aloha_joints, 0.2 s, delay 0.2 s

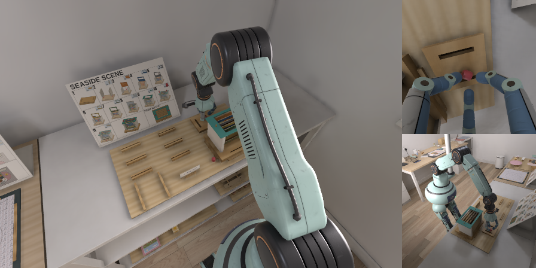R joints 13 50 83 -8 32 35, 596 -170 63, 15 -13 -98, 73 -65 20, 27, tips 0 -22 146, 19 11 147, -18 10 146. Torso joints 311. Base. Head -30 52. Camera 34 173 756, 53 -30 -79, -50 -87 0
[0.234, 0.873, 1.457, -0.143, 0.552, 0.613, 0.19, 0.000, -0.022, 0.146, 0.019, 0.011, 0.147, -0.018, 0.010, 0.146, 0.311, 0.000, 0.000, 0.000, -0.519, 0.914]

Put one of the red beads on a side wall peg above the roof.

[0.233, 0.912, 1.447, -0.150, 0.522, 0.622, 0.19, 0.000, -0.022, 0.146, 0.018, 0.011, 0.147, -0.018, 0.010, 0.147, 0.311, 0.000, 0.000, 0.000, -0.518, 0.914]
